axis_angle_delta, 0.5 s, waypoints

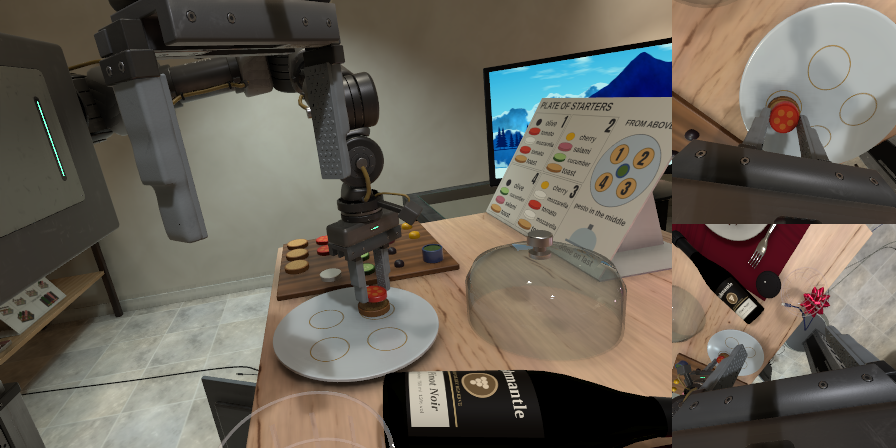R 431 -213 305, 0 0 -100, -64 -77 0, 110. L 506 141 48, 0 0 -100, -81 -58 0, 38. Base. Camera 464 -450 349, 0 95 -30, 99 -5 -15

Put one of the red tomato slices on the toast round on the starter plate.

right position: 0.0 0.0 0.0
left position: 0.1 0.0 -1.5; rotation: -0.56 -0.82 -0.09 0.1; gripper: 5.5
base: 0.0 0.0 0.0
